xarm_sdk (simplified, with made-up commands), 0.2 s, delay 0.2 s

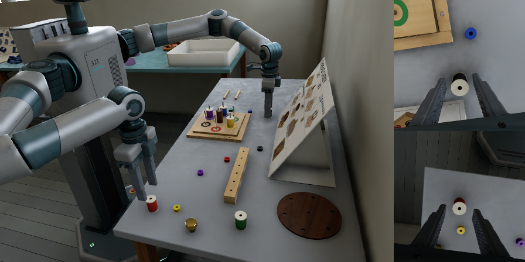R 445 -355 80, 0 0 -100, 0 100 0, 52. L 702 267 26, 0 0 -100, 0 100 0, 52. Base. Camera 810 -837 583, -33 80 -50, 94 33 -10
right.set_servo_cartesian([444.7, -354.7, 80.4, -179.9, 0.0, 179.7])
right.set_gripper_position(342)
left.set_servo_cartesian([702.4, 266.6, 25.8, 180.0, 0.0, -179.7])
left.set_gripper_position(342)
base.move(0.0, 0.0, 0.0)

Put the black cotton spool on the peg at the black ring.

right.set_servo_cartesian([444.7, -354.6, 80.8, -179.9, 0.0, 179.7])
left.set_servo_cartesian([702.4, 266.6, 25.9, 179.9, -0.1, -179.7])
left.set_gripper_position(157)
base.move(0.1, 0.1, 0.0)
